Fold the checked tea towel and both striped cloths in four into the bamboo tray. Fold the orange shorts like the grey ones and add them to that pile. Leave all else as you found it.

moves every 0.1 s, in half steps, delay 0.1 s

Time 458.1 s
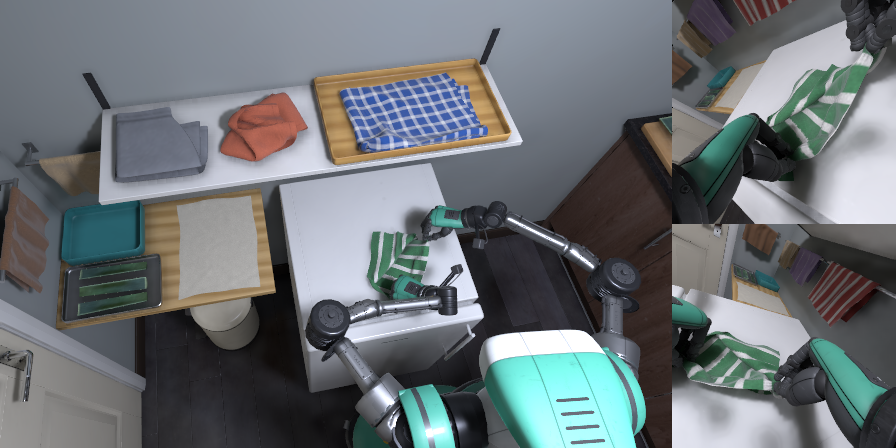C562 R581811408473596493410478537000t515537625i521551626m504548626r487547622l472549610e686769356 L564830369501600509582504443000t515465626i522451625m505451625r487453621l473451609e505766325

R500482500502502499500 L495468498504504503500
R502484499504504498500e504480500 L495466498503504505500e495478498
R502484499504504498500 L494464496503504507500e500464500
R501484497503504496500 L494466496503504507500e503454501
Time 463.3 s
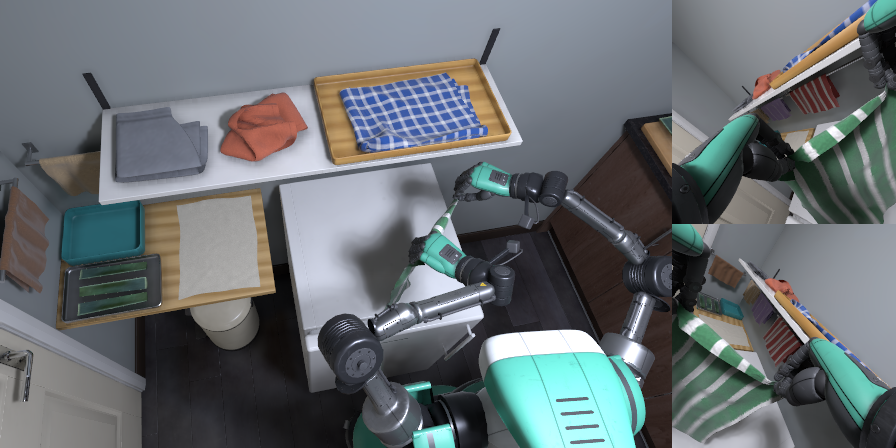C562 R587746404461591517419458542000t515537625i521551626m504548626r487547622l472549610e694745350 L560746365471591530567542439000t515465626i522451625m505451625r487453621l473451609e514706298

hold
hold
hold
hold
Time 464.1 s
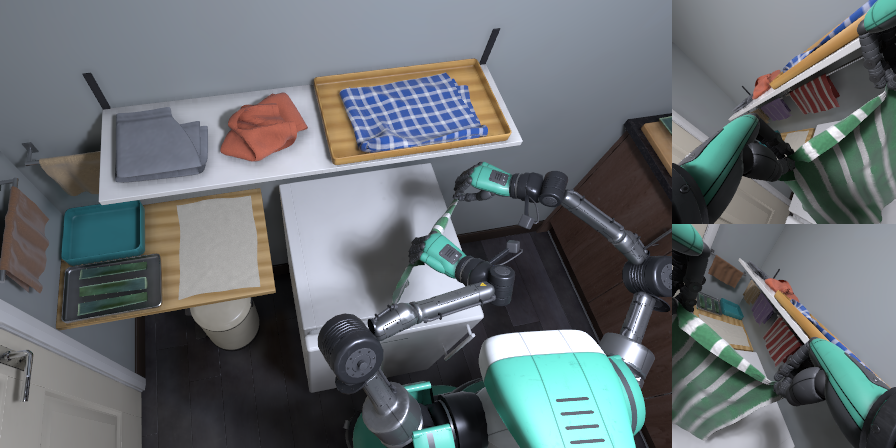C562 R587746404461591517419458542000t515537625i521551626m504548626r487547622l472549610e694745350 L560746365471591530567542439000t515465626i522451625m505451625r487453621l473451609e514706298

hold
hold
hold
hold
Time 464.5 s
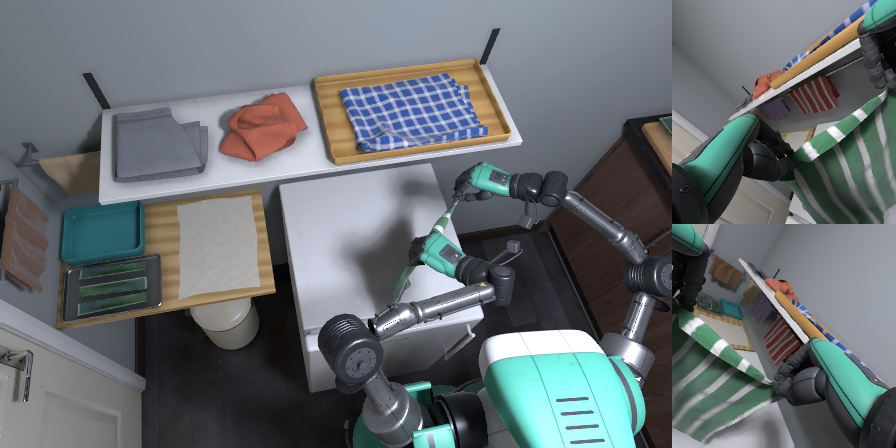C562 R587746404461591517419458542000t515537625i521551626m504548626r487547622l472549610e694745350 L560746365471591530567542439000t515465626i522451625m505451625r487453621l473451609e514706298

hold
hold
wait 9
R499500498501500502500 L500504500503502501500e502496495
R499500498504500505500 L500512500504502503500
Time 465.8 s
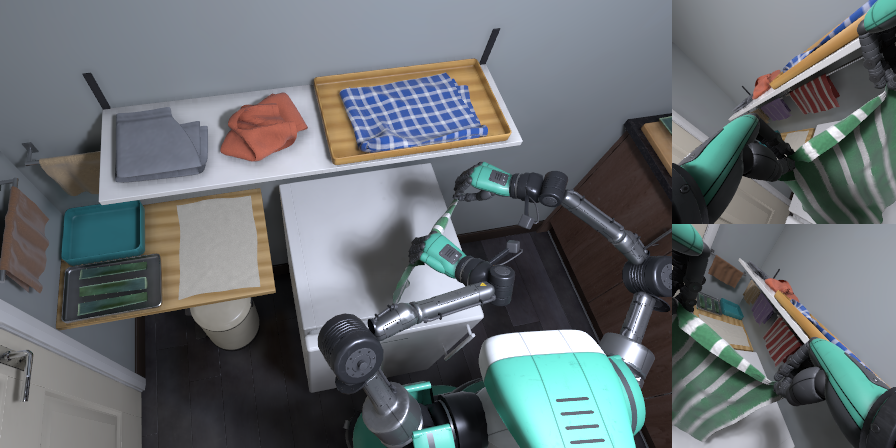C562 R587746404461591517420458542000t515537625i521551626m504548626r487547622l472549610e694745350 L560746365471590531566542439000t515465626i522451625m505451625r487453621l473451609e514706298

R501502497505500506500 L499516498504500505500
R500504496506500508500 L499522498505500506500
R498508496507500510500e516506492 L499526498507500510500
R495512498508500512500 L496530497508500512500
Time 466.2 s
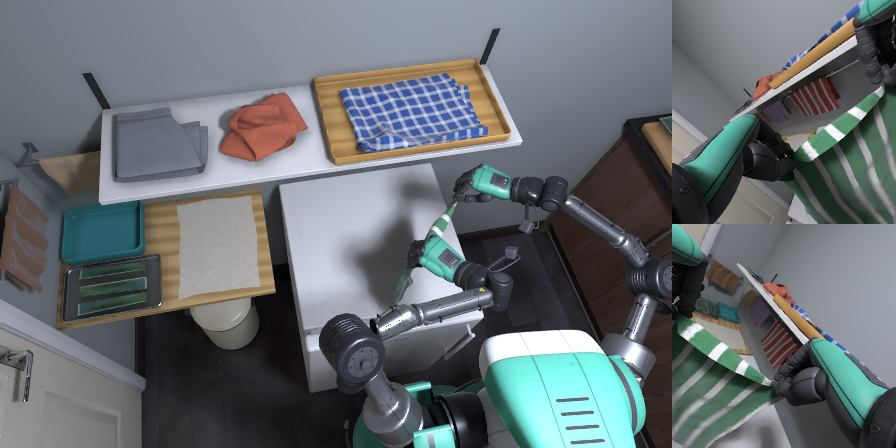C562 R587747404457588520422452540000t515537625i521551626m504548626r487547622l472549610e696746349 L559750365467588534565547440000t515465626i522451625m505451625r487453621l473451609e515705298

R494516501509498514500 L494528501511500513500
R490522503509498514500 L491526504511500513500
R488524508509500514500 L488526508509500514500
R483524511508500512500 L485524510508500512500
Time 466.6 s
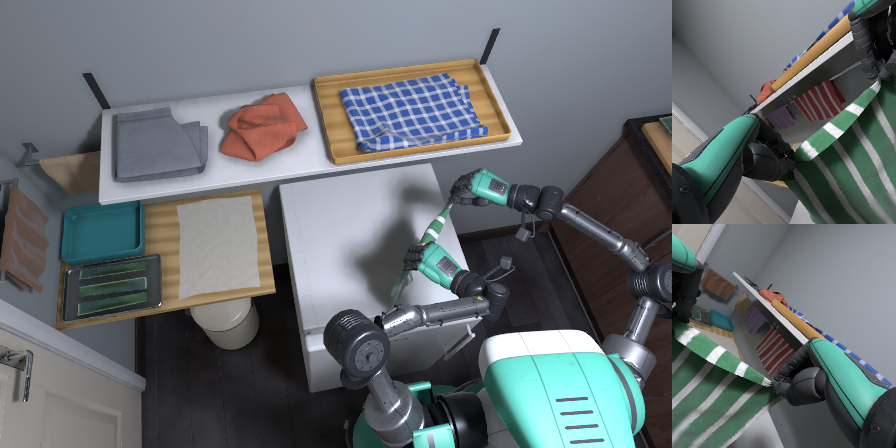C562 R585750404449582525426443536000t515537625i521551626m504548626r487547622l472549610e699750348 L558756365459582540560557443000t515465626i522451625m505451625r487453621l473451609e517706300

R481524511508500512500 L481524511507500510500e505498506
R479524512507500510500 L479524512507500510500
R479522512506500508500 L479522512506500508500
R480524514505500506500 L479524512503500507500
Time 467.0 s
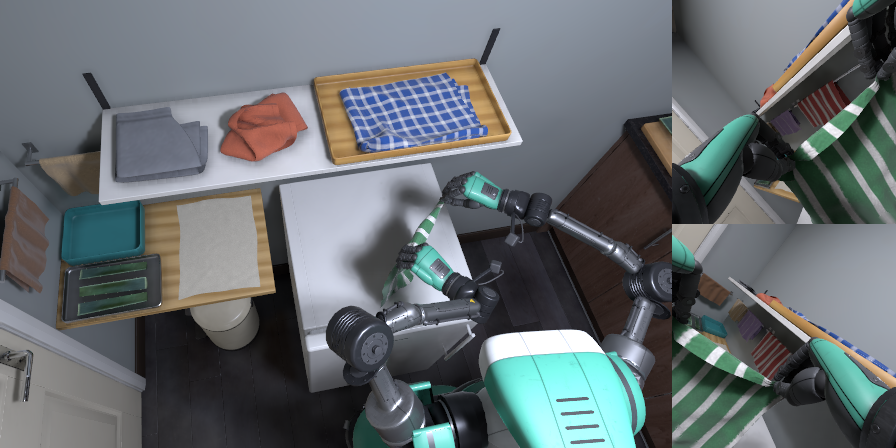C562 R581755407443576530431436533000t515537625i521551626m504548626r487547622l472549610e699753349 L553761368453577544555564447000t515465626i522451625m505451625r487453621l473451609e518706302

R480524514505500506500 L480524514503500507500
R480524514503500507500 L480524514505500506500
R480524514503500505500 L482524513504500505500
R482524513503500505500 L481524511504500505500
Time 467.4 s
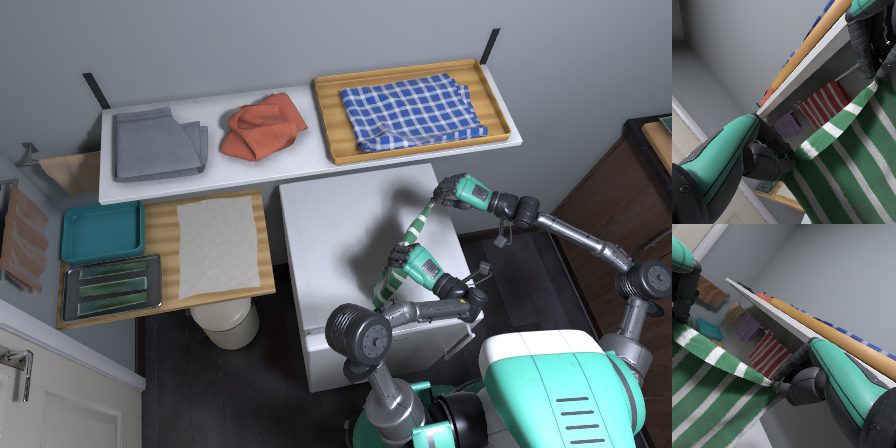C562 R576760410439573532434432531000t515537625i521551626m504548626r487547622l472549610e697756351 L549766371450573546552568449000t515465626i522451625m505451625r487453621l473451609e518707305

R481522511504500505500 L481524511
R479524512 L480524514502500504500
R480524514502502504500 L480522514502500504500
R480524514 L480522514e501506506
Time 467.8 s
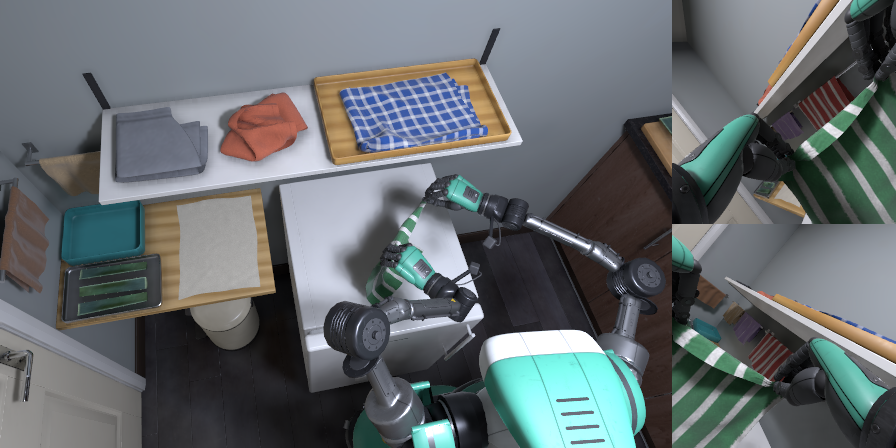C562 R572765413438571533436429530000t515537625i521551626m504548626r487547622l472549610e693759353 L545771374448571548550571450000t515465626i522451625m505451625r487453621l473451609e517710307

R480522514501500502500 L480524514e498506505
R480522514 L482522513
R480522514 L479522512
R480524514499500498500 L479522512
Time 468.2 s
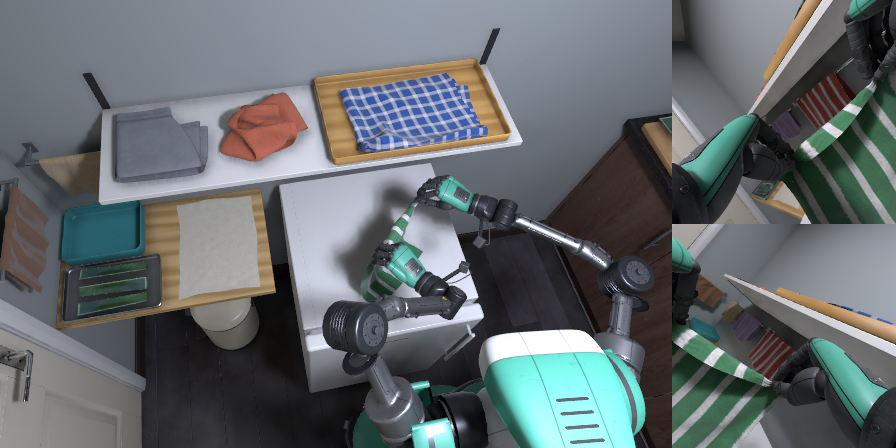C562 R568771416437570534437428529000t515537625i521551626m504548626r487547622l472549610e689762355 L541776377447570548550571450000t515465626i522451625m505451625r487453621l473451609e517711309

R480522514498500496500e478496509 L479524512499500498500
R480522514498500496500e478494509 L480524514498500496500
R480520514498500496500 L480522514497500495500
R480524514498500496500 L480524514497500495500
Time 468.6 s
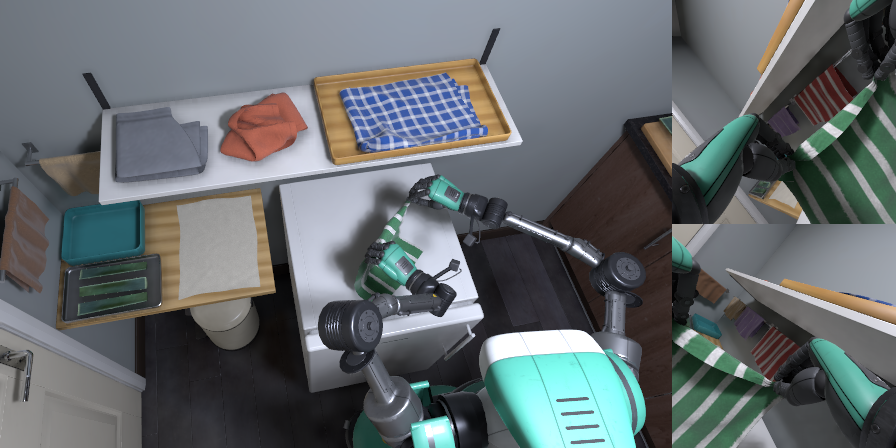C562 R564776419438572533435430530000t515537625i521551626m504548626r487547622l472549610e684762357 L536781380448571547551570450000t515465626i522451625m505451625r487453621l473451609e515714310

R481522516498502496500 L480522514498500496500
R482524513496500495500 L480522514498500496500
R482524513496500495500 L479522512496500495500
R480522514497500495500 L479522512495500494500
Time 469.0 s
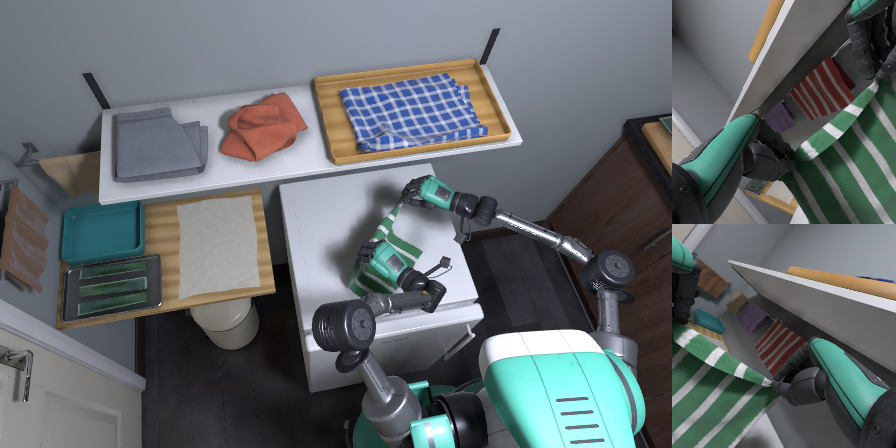C562 R560781422440574531433433532000t515537625i521551626m504548626r487547622l472549610e679762359 L532786383451574546553567448000t515465626i522451625m505451625r487453621l473451609e512717311

R480524514497500493500 L481524511497500493500
R482522513495500494500 L480524514497500493500e470530501
R482524513495500494500 L482524513495502494500e460542499
R480524514497500493500 L482524513495502494500e461542497
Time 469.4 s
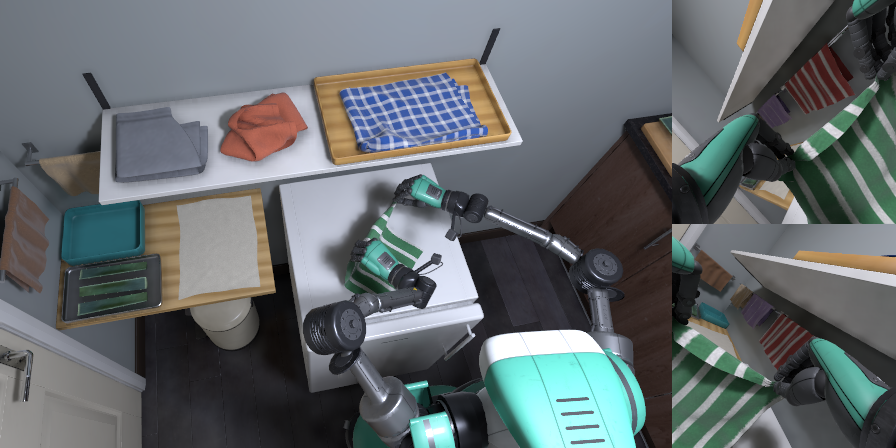C562 R556786425444578528430437534000t515537625i521551626m504548626r487547622l472549610e673764360 L528791386454578543556563446000t515465626i522451625m505450625r487453621l473451609e508721311

R483520511497502493500 L483520511497500493500e470536497
R486516509497502493500 L486516509497500493500e476530496
R490510507497500495500 L490512507497500495500e483522497
R494508505 L493508503e485518496
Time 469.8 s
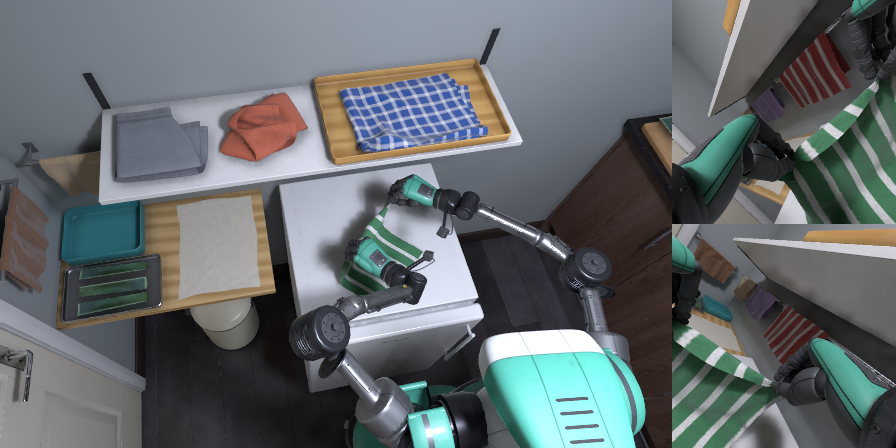C562 R552790427448581527427442536000t515537625i521551626m504548626r487547622l472549610e667765361 L525796388459581541559558444000t515465626i522451625m505450625r487453621l473451609e501728310

R497502504 L496504502499500498500
hold
hold
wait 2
R503502496497500499500 L504500498499500498500
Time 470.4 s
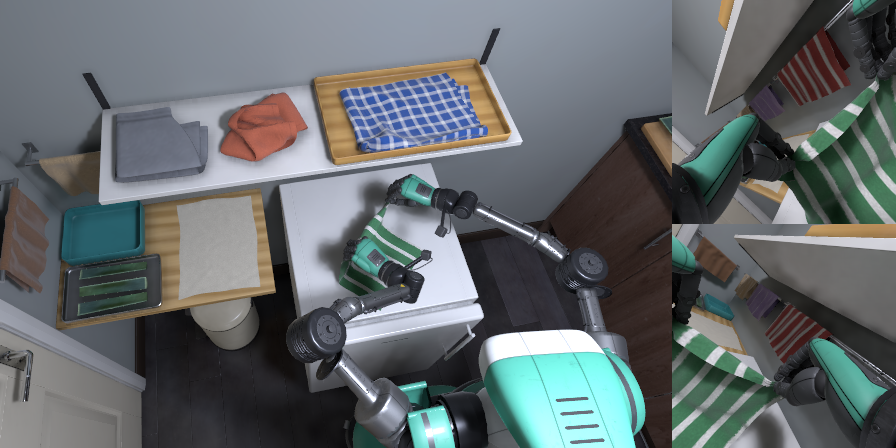C562 R552791427449582526427442536000t515537625i521551626m504548626r487547622l472549610e665766361 L524797388459582540559557443000t515465626i522451625m505450625r487453621l473451609e499731310

R506504495496500495500 L505502496496500497500e493512499
R511506490495500494500 L507506492496500495500e488520499
R514508487495500494500 L510508489496498495500e487520500
R517512485494500492500 L514510487495498494500e495512503
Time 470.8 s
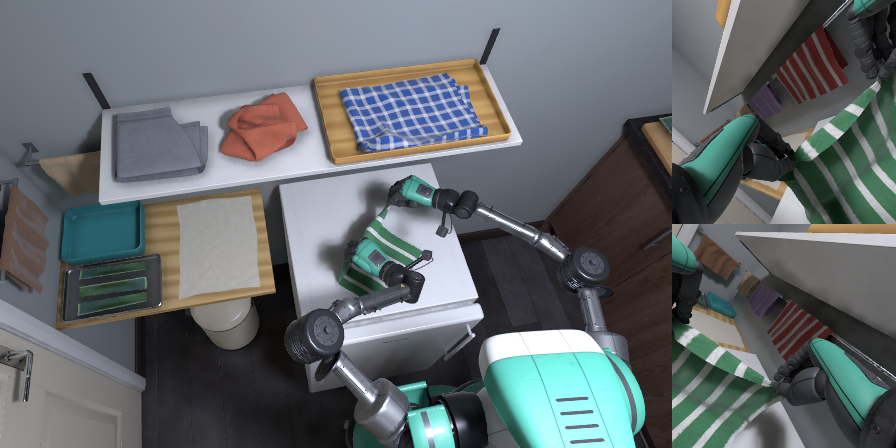C562 R553792426451584524425445538000t515537625i521551626m504548626r487547622l472549610e666765361 L525797387461584538561555442000t515465626i522451625m505450625r487453621l473451609e498733310

R518516482493500490500 L515512486493500490500
R520518481493500490500 L517514485493500490500
R520518481493500490500 L516516483493500490500
R520518481493500490500 L516516483493500490500
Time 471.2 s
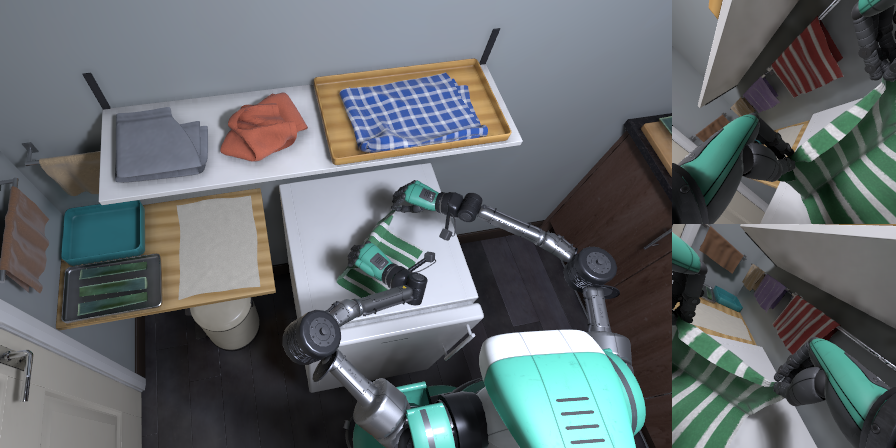C562 R557796423456588520422452540000t515537625i521551626m504548626r487547622l472549610e670763361 L529800384466587534564549441000t515465626i522451625m505450625r487453621l473451609e497735310

R519518484493500490500 L515516486493500490500
R519520484493500490500 L515516486493500490500
R518520482493500490500 L515518486493500490500
R518520482493500490500 L514518487493500490500
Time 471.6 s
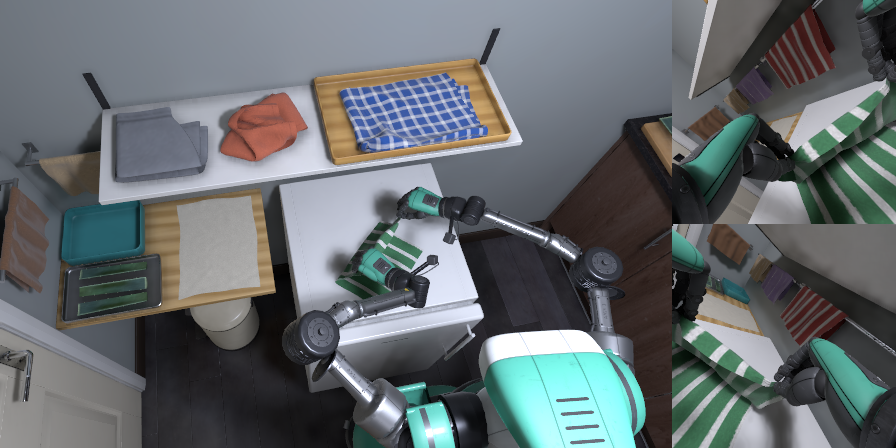C562 R562801419463592515419460543000t515537625i521551626m504548626r487547622l472549610e673762360 L533804381473592529568540438000t515465626i522451625m505450625r487453621l473451609e496737310

R518520482493500490500 L514518487493500490500
R519522484493500490500 L513518485493500490500
R517522485493500490500 L514518487493500490500
R517522485493500490500e506492499 L514518487493500490500e501502502
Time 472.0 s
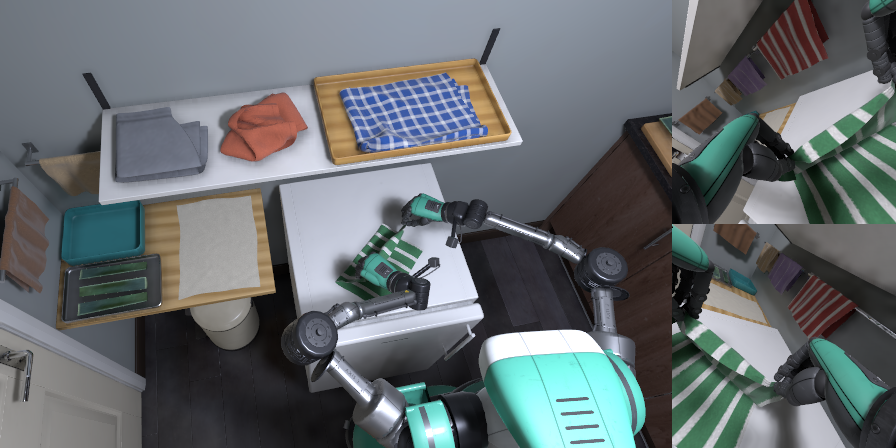C562 R565805416469594511417467544000t515537625i521551626m504548626r487547622l472549610e675762360 L535808378479594525570533436000t515465626i522451625m505450625r487453621l473451609e495738310

R517522485493500490500e504492500 L514518489493500490500
R517524485492498488500e504496498 L514520489493500490500
R515524486492498488500 L514520489493500490500
R514524487493500490500 L512520488493500490500
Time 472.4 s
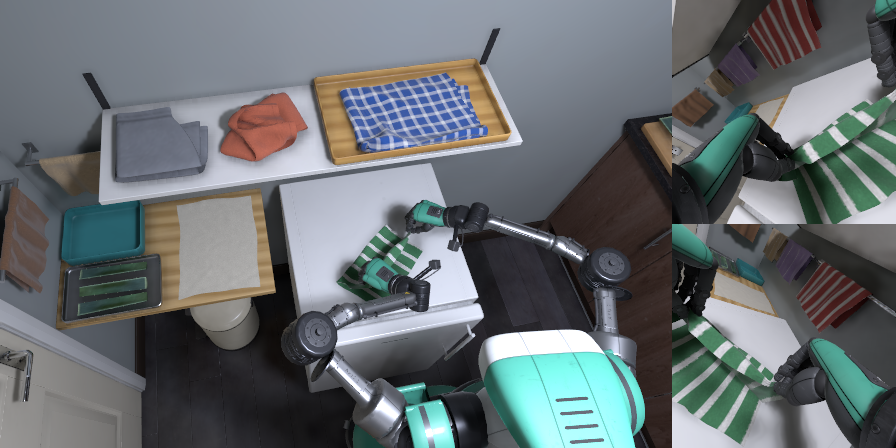C562 R569810412476597506414476545000t515537625i521551626m504548626r487547622l472549610e676761360 L539812375486597520572524435000t515465626i522451625m505450625r487453621l473451609e495739311

R515526486493500490500 L512522488490502489500
R516526488492500488500 L513520489492502488500
R514526489492500488500 L511520490493500490500
R513524489493500490500 L511520490493500490500
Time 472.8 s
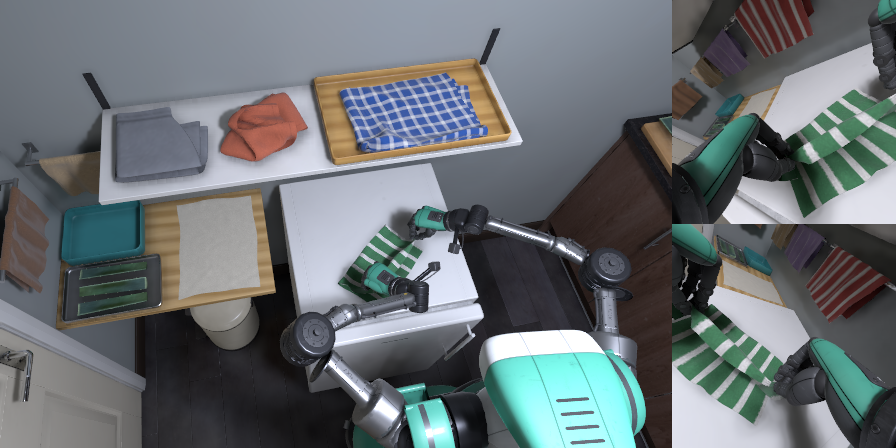C562 R573815409484599501413485546000t515537625i521551626m504548626r487547622l472549610e676761360 L542817373493599515573515433000t515464626i522451625m505450626r487453621l473451609e494741311

R509518491494500492500 L508516494494500492500
R508512494 L506510495497500495500
R505508496498500496500 L505508496498500496500
R504506498
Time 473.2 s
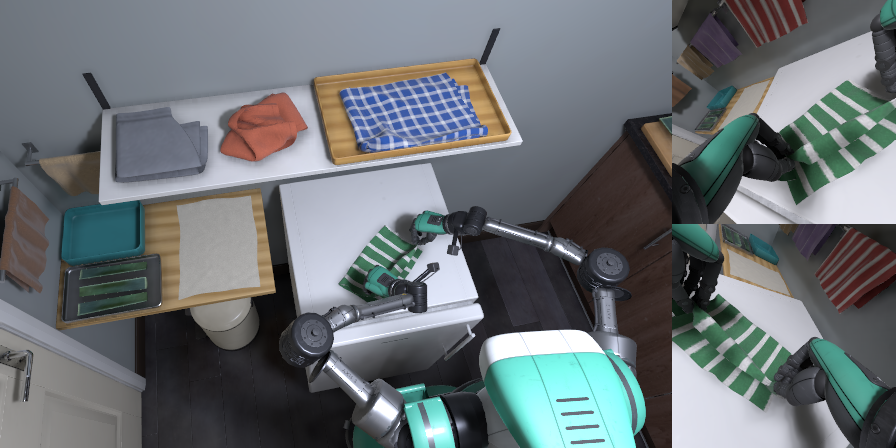C562 R575819407489599496412492547000t515537625i521551626m504548626r487547622l472549610e676762360 L544820371499599511574508433000t515464626i522451625m505450626r487453621l473451609e494743311

R500502500499500498500
R500500500
hold
hold
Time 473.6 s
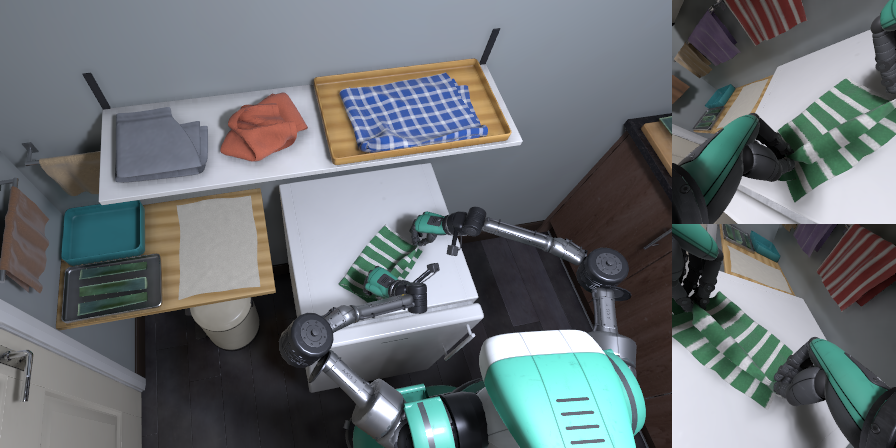C562 R576820407491599496412494547000t515537625i521551626m504548626r487547622l472549610e676762360 L544821371500599511574507433000t515464626i522451625m505450626r487453621l473451609e493744311

R498494501501500502500 L498496501
R496488502 L496492502
R492484502504500503500 L495486503501500502500
R490478503504500505500 L493482503502498504500
R487474506505500506500 L489478505505498506500
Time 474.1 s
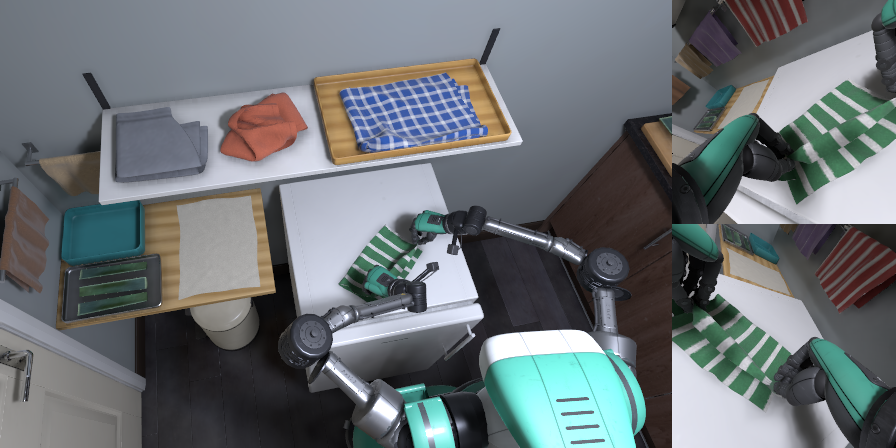C562 R575818408489599497412492547000t515537625i521551626m504548626r487547622l472549610e676761360 L543820371499599511574508433000t515464626i522451625m505450626r487453621l473451609e493743310

R486470509505500506500 L487474506505500506500
R485470510505500506500e494488501 L486472507505500506500e502484490
R483468511504500509500e494486501 L484472508506500508500
R481470511504500509500e494492501 L485474510506500508500
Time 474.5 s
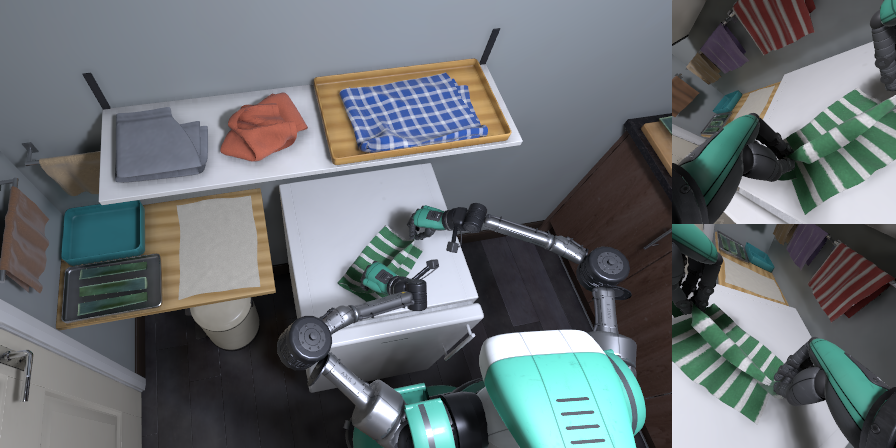C562 R572813409485599501413486547000t515537625i521551626m504548626r487547622l472549610e675760360 L541815373495599514574513434000t515464626i522451625m505450626r487453621l473451609e493741308

R481470511506500508500 L485476510504500509500
R481474511506500508500 L483476511504500509500
R479472512506500508500 L481476511506500508500
R479474512506500508500 L481478511506500508500
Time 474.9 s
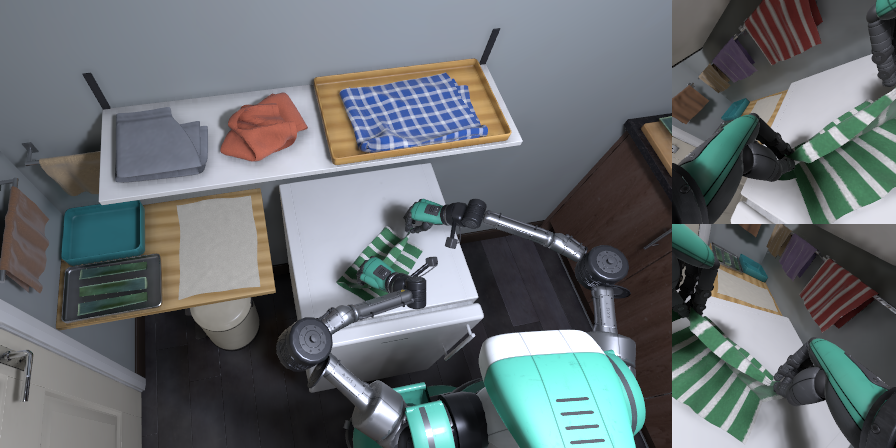C562 R567806413478597505414478546000t515537625i521551626m504548626r487547622l472549610e673758360 L536809375488598518573521434000t515464626i522451625m505450626r487453621l473451609e492738307

R477474513507500510500 L481478511507500510500
R478476515507500510500 L482478513507500510500
R478478515507500510500 L482480513507500510500
R478478515507500510500 L479482512507500510500
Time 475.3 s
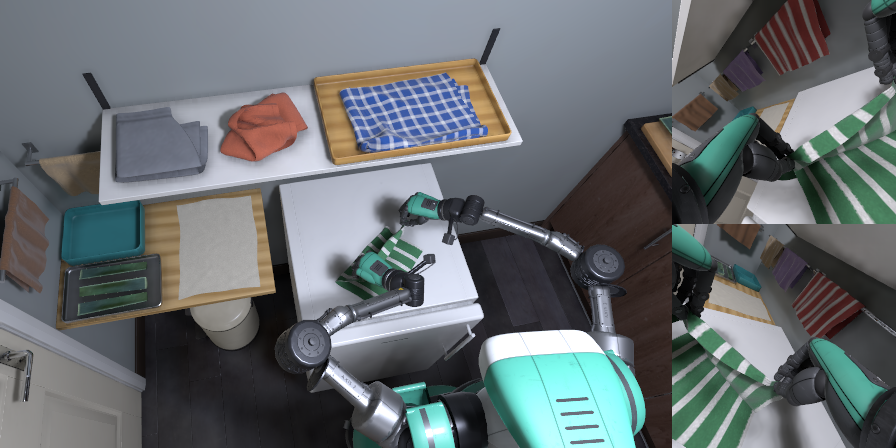C562 R563801415473596509415472545000t515537625i521551626m504548626r487547622l472549610e671759361 L533805378482596522571528436000t515464626i522451625m505450626r487453621l473451609e492738306

R478478515507500510500 L479482512507500510500
R475478517507500510500 L480482514507500510500
R475480517507500510500 L480484514507500510500
R475484517506500508500 L477488516507500510500
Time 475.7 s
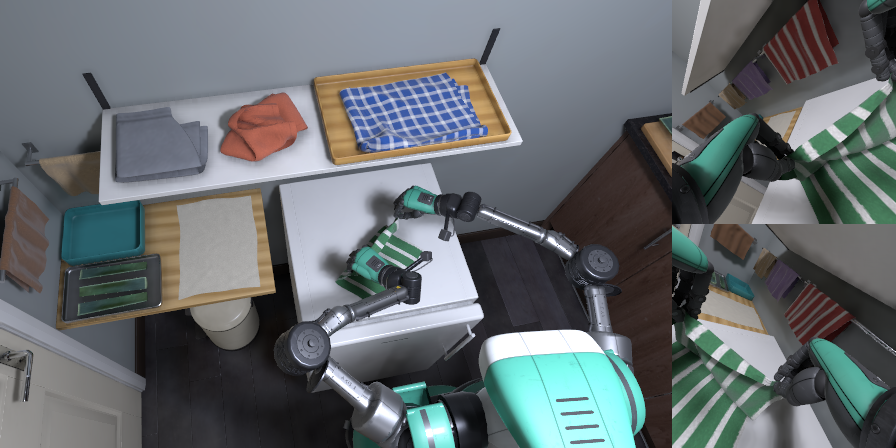C562 R558797419466593513417464543000t515537625i521551626m504548626r487547622l472549610e668760361 L528801381476593527569536437000t515464626i522451625m505450626r487453621l473451609e492737305

R473486518506500508500 L475492517506500508500
R471492518506500508500 L475496517505500506500e488520494
R469498519503500507500 L475502517504500505500e488520494
R470504521503500505500 L475508517504500503500
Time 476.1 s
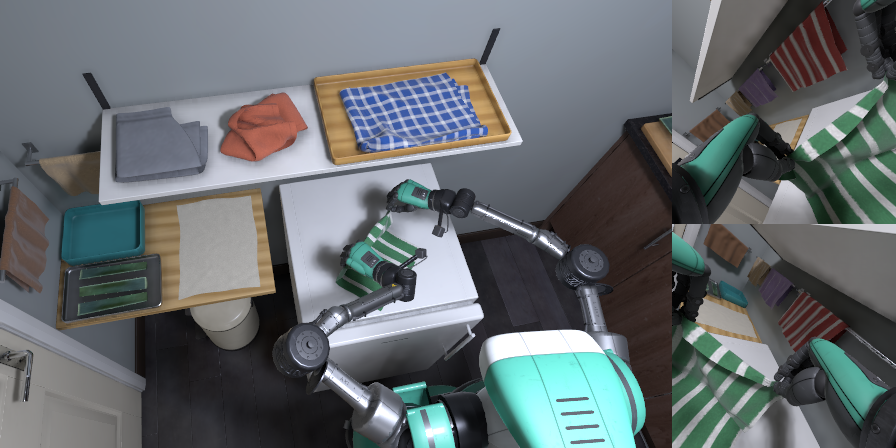C562 R552794423461590517420457541000t515537625i521551626m504548626r487547622l472549610e662761362 L523799385470590531566543439000t515464626i522451625m505450626r487453621l473451609e491738304

R472508520 L477510518504500503500
R475516517504502503500 L478514515502500504500e494520501
R479518512 L483518511e492530502
R498522501499500498500 L496520502499500498500
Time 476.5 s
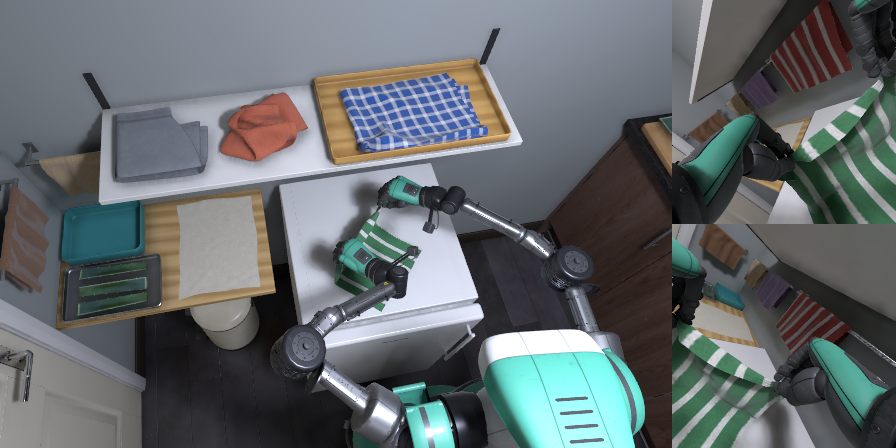C562 R546796427458589519421454541000t515537625i521551626m504548626r487547622l472549610e655765362 L518801388468589533565546440000t515464626i522451625m505450626r487453621l473451609e489742304

R517520489496500495500 L512518492497500495500
R527516482494500492500e525486501 L520514486497500493500
R528514480496500491500 L524512482494500492500
R525514479496500491500 L522512481493500490500
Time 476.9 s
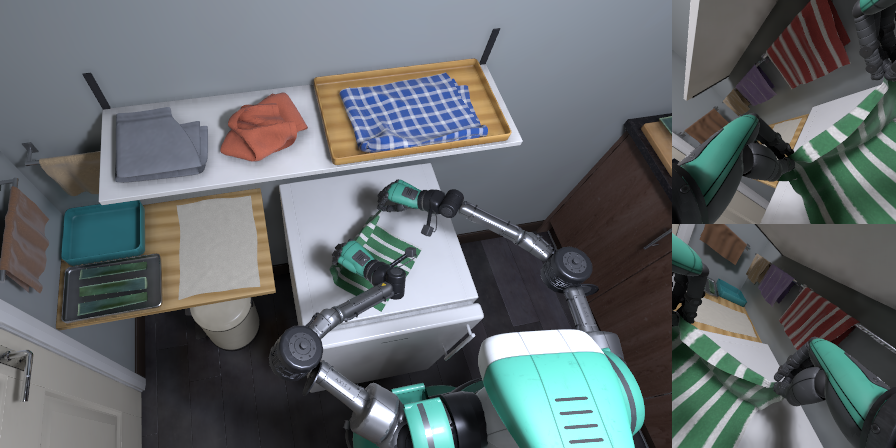C562 R547800426461591517420458542000t515537625i521551626m504548626r487547622l472549610e656765362 L519805387471590531567543439000t515464626i522451625m505450626r487453621l473451609e489745304

R524518480494500492500 L521514483493500490500
R525516483494500492500 L520516486494500492500
R525520483494500492500 L522518485494500492500
R525522483494500492500 L521518483494500492500
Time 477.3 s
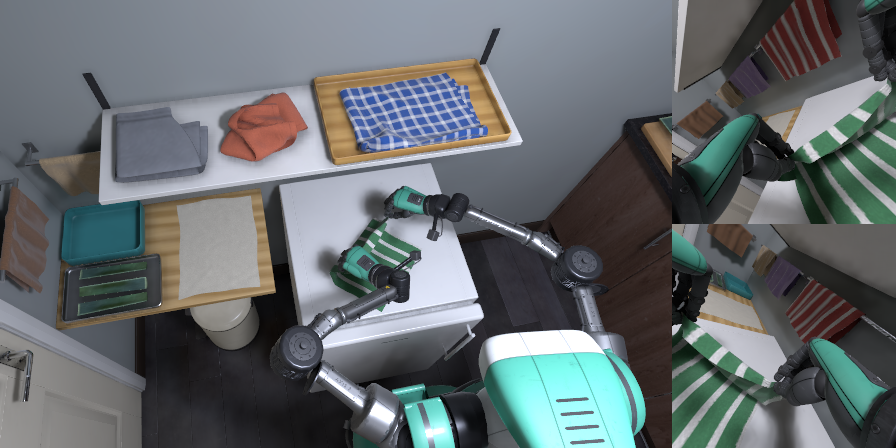C562 R554804421467594513417465544000t515537625i521551626m504548626r487547622l472549610e663763362 L524809383477594526569535437000t515464626i522451625m505450626r487453621l473451609e489746305

R523522482494500492500 L519516484494500492500
R523522482494498492500 L518518487494500492500
R521522483494498492500 L520520486494500492500
R521522483494500492500 L520520486494500492500
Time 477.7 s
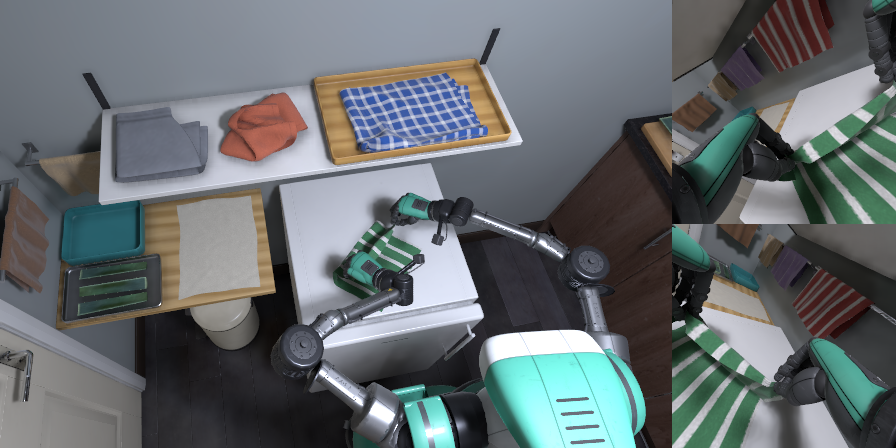C562 R558809418472595509415471544000t515537625i521551626m504548626r487547622l472549610e665763361 L528812381482596523571528436000t515464626i522451625m505450626r487453621l473451609e489747305

R523522484494500492500 L520518486496500491500
R521522483494500492500 L520520486496500491500
R521524483494500492500 L519520484494502492500
R521524483496500491500e513492498 L518518487494502492500e503500505
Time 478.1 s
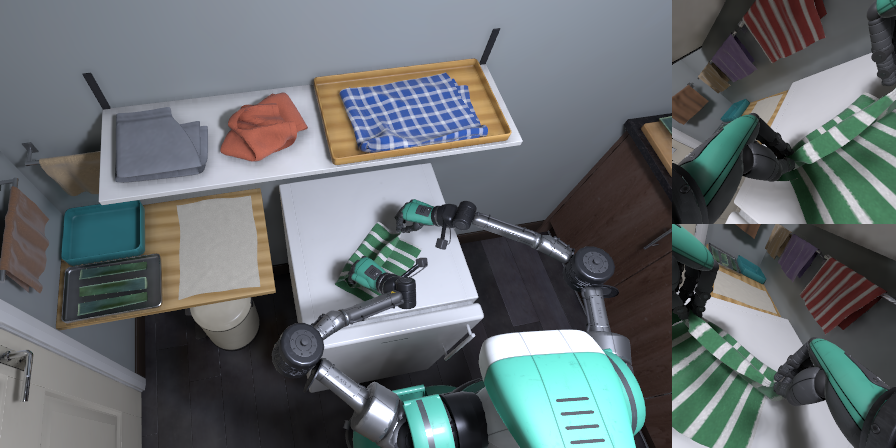C562 R563814414478597504414478546000t515537625i521551626m504548626r487547622l472549610e669763361 L533817377489598518573521435000t515464626i522451625m505450626r487453621l473451609e489749307

R522524485496500491500 L518518487494500492500
R522522485494500492500 L517520485494500492500
R522522485494500492500 L517520485494500492500
R521524483493500490500 L518520487494500492500
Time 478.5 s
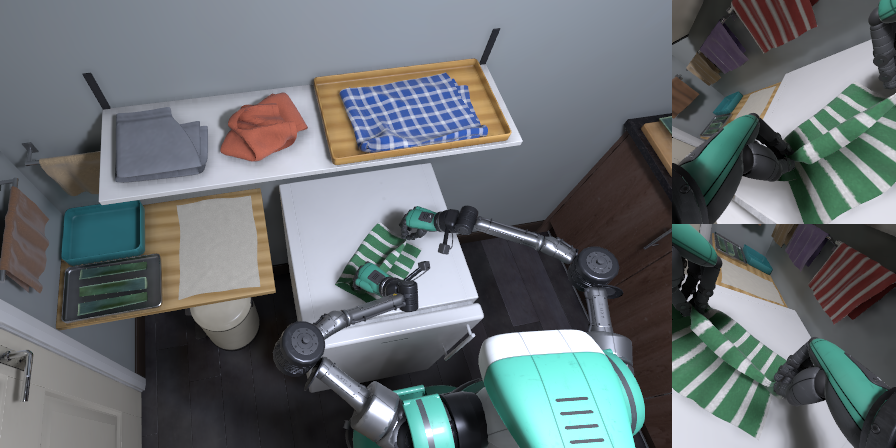C562 R567819411483599501413484546000t515537625i521551626m504548626r487547622l472549610e671763361 L536821374494599515573514434000t515464626i522451625m505450626r487453621l473451609e490749307

R519524484493500490500 L520520486494500492500
R520526486494500492500 L518520487494500492500
R520526486494500492500 L518522487494500492500
R518522487495500494500 L514520489497500493500
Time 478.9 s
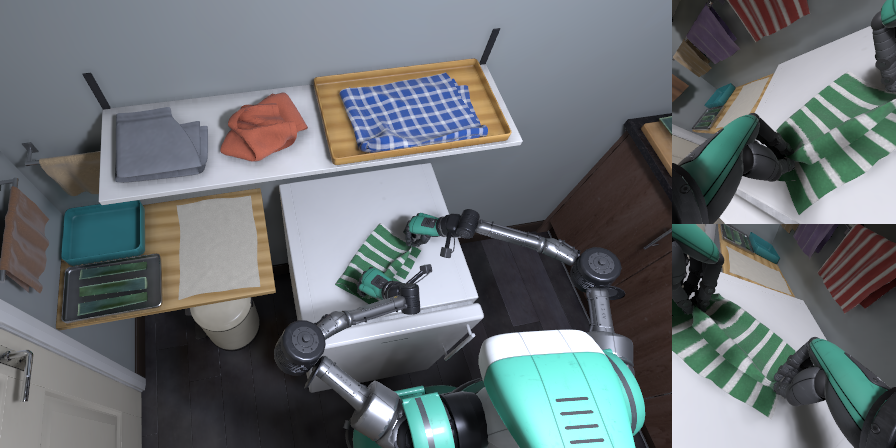C562 R572824408489599497412492547000t515537625i521551626m504548626r487547622l472549610e673763360 L540825371500599510574507433000t515464626i522451625m505450626r487453621l473451609e490751308

R514518489497500493500 L511516490497500495500
R510514493497500495500 L508512494496500495500
R506510495 L506508495
L504504498499500498500
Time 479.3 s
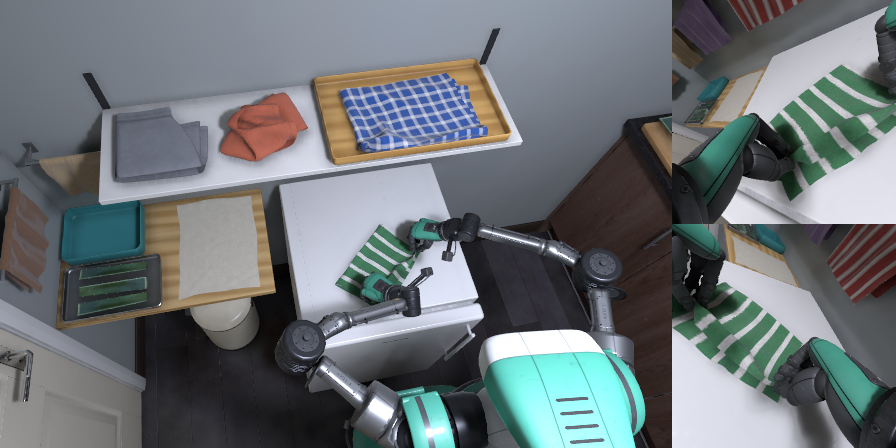C562 R575828405494600494412498547000t515537625i521551626m504548626r487547622l472549610e674764360 L543829369504600507574502433000t515464626i522451625m505450626r487453621l473451609e490753309

L502500499
hold
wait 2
R501502497 L502502499
R501506497 L501506497
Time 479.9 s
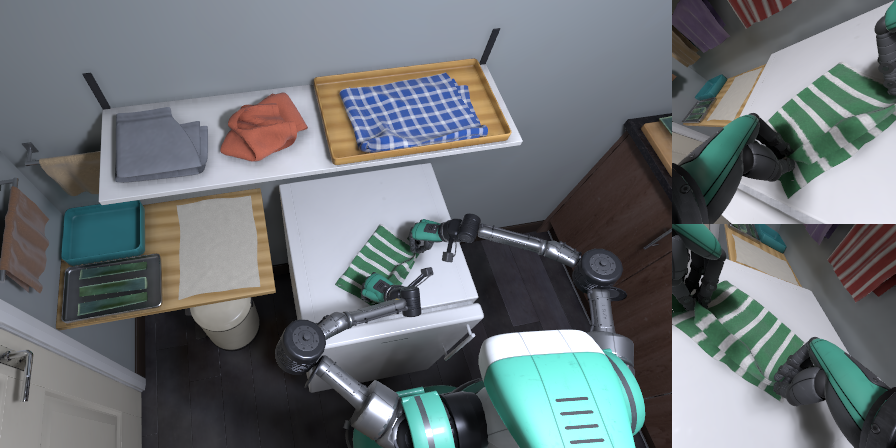C562 R576829405494600494412498547000t515537625i521551626m504548626r487547622l472549610e674764360 L544830369505600507574501433000t515464626i522451625m505450626r487453621l473451609e490753309

R503512496 L503510496
R504516498 L503512496e505498506
R504514498 L504510498
R504510498 L504506498
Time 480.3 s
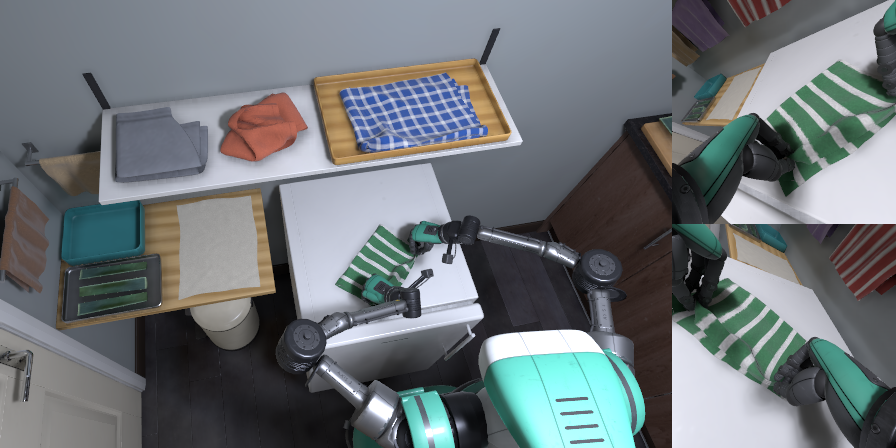C562 R576831404494600494412498547000t515537625i521551626m504548626r487547622l472549610e674765360 L544832369505600507574501433000t515464626i522451625m505450626r487453621l473451609e491754310

L502504499
hold
hold
hold
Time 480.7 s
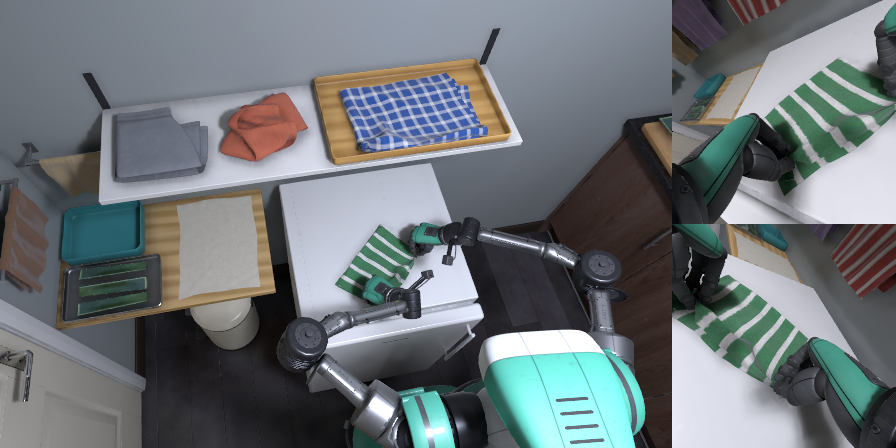C562 R576833404494600494412498547000t515537625i521551626m504548626r487547622l472549610e675766360 L544833369505600507574501433000t515464626i522451625m505450626r487453621l473451609e491754311

Rt501510497i500495499m500499499r500503500l500502500 Lt501487496i499505498m500501499r500497501l499497501
Rt500498499i500507501m499511500r499512501l498510501 Lt501500498i499492501m499490500r500491501l497490502
Rt500484500i500519501m500523500r499523502l498524501 Lt500514499i500479501m499478500r498475501l498478501
Rt500479500i499524501m500525500r500522500l500526500 Lt500519499i500475501m500475500r499474500l500477500
Ri500521498m501517499r501514499l502518499 Lt500518500i499479499r501482499
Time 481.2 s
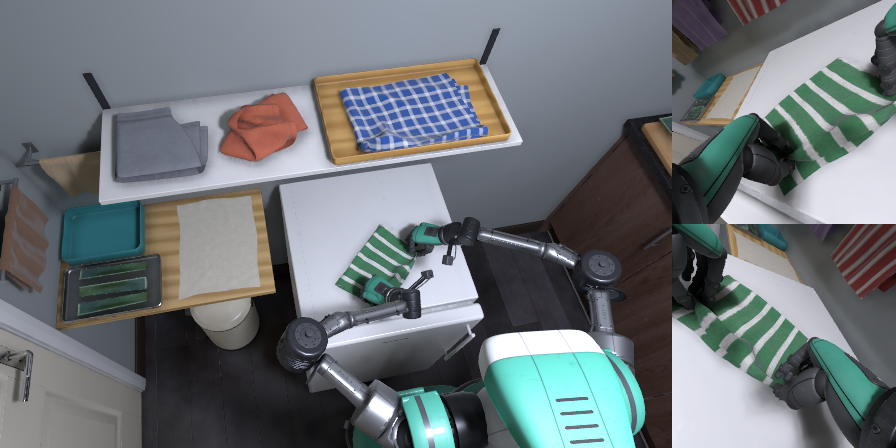C562 R576833404494600494412498547017t515530625i521561628m504563626r486563623l470565611e675766360 L544833369505600507574501433017t515470624i521440627m504436626r486437623l470436611e491754311

Rm500509499r501509498 Lt500509500i499488499r502491499l501491499
Rr500507499l501503499 Li500495499l501494499
Rr500505500l501502499
Rm500501500r500502500
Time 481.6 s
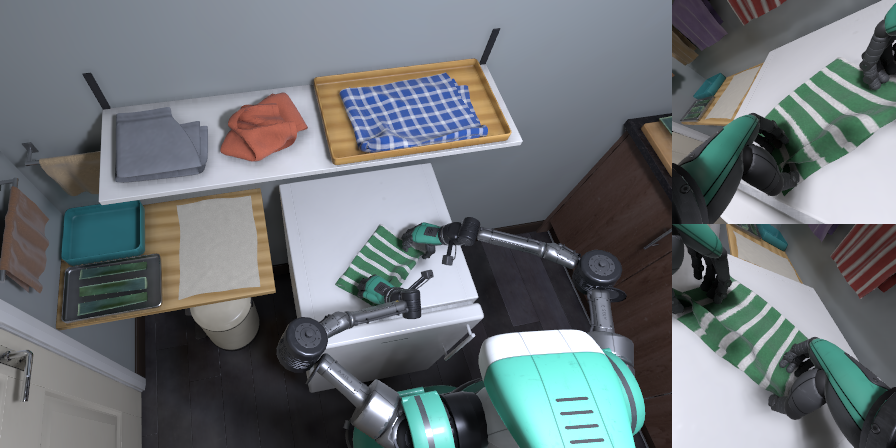C562 R576833404494600494412498547045t515517625i521577625m504576625r487576621l472578610e675766360 L544833369505600507574501433045t515483625i521423626m504423626r488423622l472422610e491754311

hold
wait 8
R500492500e498490501 L499490498
R500482500 L499478498
R500472500500504500500 L500470500500506500500
